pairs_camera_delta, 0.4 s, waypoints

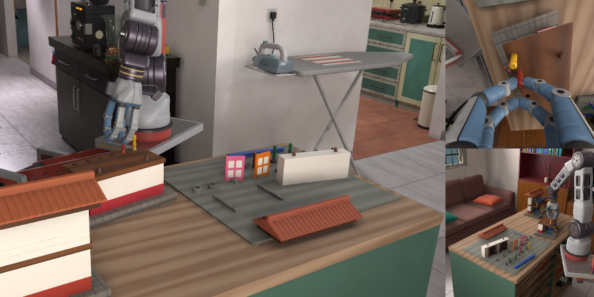R -265 -29 1371, -26 94 21, 49 32 -81, 6, tips 19 -9 146, 18 12 146, -18 4 144, -18 -8 144. Base. Camera 603, 5 -94 -34

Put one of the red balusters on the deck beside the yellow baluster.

position x=+0 y=-1 z=+0 grip=+3 thumb thumb_x=+0 thumb_y=-2 thumb_z=+0 index index_x=+0 index_y=+2 index_z=+0 middle middle_x=+0 middle_y=+2 middle_z=+0 ring ring_x=+0 ring_y=-2 ring_z=+0 | base forward=+0 left=+0 turn_left=+0.0
